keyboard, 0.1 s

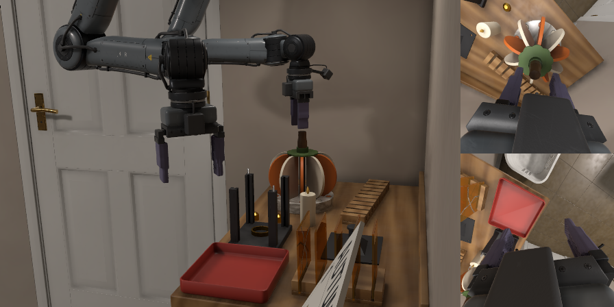R -81 261 971, 0 100 0, -94 0 -34, 94. L 187 268 1494, 0 100 0, -18 0 98, 50. Base. Camera 1310, -1 23 97, 100 3 0

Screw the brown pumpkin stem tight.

L> a11 r10 w5 q5
